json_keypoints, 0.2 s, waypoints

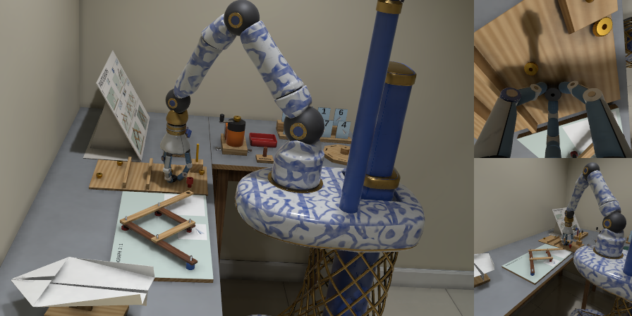R 408 -180 26, 0 0 -100, -58 82 0, 24, tips 0 -20 147, 17 10 148, -18 11 147. Base. Camera 420 1538 862, -11 -91 -40, -99 7 10
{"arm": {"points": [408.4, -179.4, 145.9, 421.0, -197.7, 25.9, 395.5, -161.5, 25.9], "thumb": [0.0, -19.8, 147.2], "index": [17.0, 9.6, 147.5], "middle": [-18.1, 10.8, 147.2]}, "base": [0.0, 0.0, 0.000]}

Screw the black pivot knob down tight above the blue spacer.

{"arm": {"points": [408.5, -179.5, 145.5, 416.0, -190.7, 25.5, 400.4, -168.4, 25.5], "thumb": [0.0, -8.8, 141.1], "index": [2.0, 0.7, 138.5], "middle": [-4.1, 2.8, 139.2]}, "base": [0.1, -0.1, 0.000]}
